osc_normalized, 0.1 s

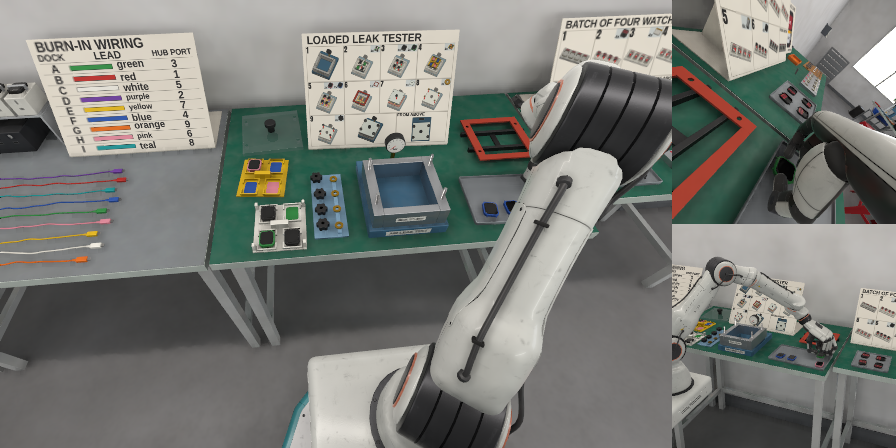R 580 -481 8, -1 -1 -100, 7 -100 1, 16, tips 24 40 155, 24 92 157, 9 61 94, -14 58 84, -30 58 76. Base. Head -6 54. Camera 14 147 673, 58 -6 -81, -10 -99 0

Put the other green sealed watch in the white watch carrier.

[0.001, -0.001, 0.043, 0.000, 0.000, 0.000, 0.98, 0.000, 0.000, 0.000, 0.000, 0.000, 0.000, 0.000, 0.007, -0.010, 0.000, 0.000, 0.000, -0.002, 0.002, -0.007, 0.000, 0.000, 0.000, 0.000, 0.000]
